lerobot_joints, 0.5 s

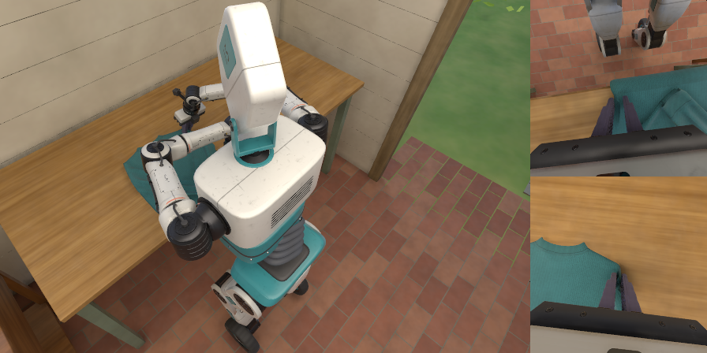R joints 82 27 -97 68 -106 61 -130, 652 -164 17, 35 6 -93, -3 -100 -7, 11. L joints 83 -16 -101 81 -95 84 -83, 317 -143 14, 1 6 -100, 3 100 6, 21. Torso joints 341. Base. Camera -301 388 1053, 39 -46 -79, -74 -67 2
{"right_j1.pos": 82.2, "right_j2.pos": 26.6, "right_j3.pos": -97.1, "right_j4.pos": 68.3, "right_j5.pos": -105.5, "right_j6.pos": 60.5, "right_j7.pos": -130.3, "right_grip.pos": 9, "left_j1.pos": 83.0, "left_j2.pos": -16.2, "left_j3.pos": -101.0, "left_j4.pos": 81.0, "left_j5.pos": -95.1, "left_j6.pos": 83.7, "left_j7.pos": -83.4, "left_grip.pos": 16, "t1.pos": 340.7, "forward.pos": 0.0, "left.pos": 0.0, "turn_left.pos": 0.0}

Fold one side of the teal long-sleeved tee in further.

{"right_j1.pos": 82.0, "right_j2.pos": 25.3, "right_j3.pos": -97.3, "right_j4.pos": 67.5, "right_j5.pos": -105.8, "right_j6.pos": 60.6, "right_j7.pos": -129.8, "right_grip.pos": 1, "left_j1.pos": 82.9, "left_j2.pos": -15.0, "left_j3.pos": -101.4, "left_j4.pos": 82.3, "left_j5.pos": -95.2, "left_j6.pos": 83.5, "left_j7.pos": -83.3, "left_grip.pos": 4, "t1.pos": 340.3, "forward.pos": 0.0, "left.pos": 0.0, "turn_left.pos": 0.0}
